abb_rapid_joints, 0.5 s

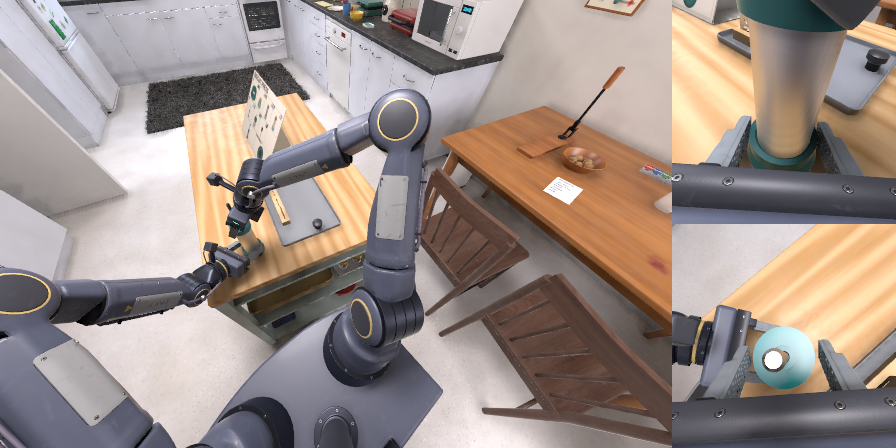R joints 19 32 43 107 129 -36 12, 512 -79 150, 39 31 -87, 63 -77 0, 68. L joints -6 60 2 107 118 39 3, 511 -76 28, 39 -83 -41, -91 -42 0, 65. Torso joints 456. Base. Camera 30 -48 680, 45 -38 -81, -64 -77 0
T_ROB_R: MoveAbsJ [18.8,31.9,42.9,107.3,128.6,-35.6,11.5], vmax, fine, tool0;
T_ROB_R: g_MoveTo 68.0;
T_ROB_L: MoveAbsJ [-6.0,59.7,2.5,106.6,117.7,39.1,3.1], vmax, fine, tool0;
T_ROB_L: g_MoveTo 64.8;
Set_torso [455.7];
Set_base [0.0,0.0,0.0];

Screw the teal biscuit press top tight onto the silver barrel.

T_ROB_R: MoveAbsJ [31.6,53.2,65.1,87.1,139.7,-67.2,-56.3], vmax, fine, tool0;
T_ROB_L: MoveAbsJ [-6.0,59.7,2.5,106.6,117.7,39.1,3.2], vmax, fine, tool0;
T_ROB_L: g_MoveTo 55.3;
Set_base [-0.1,0.0,0.0];
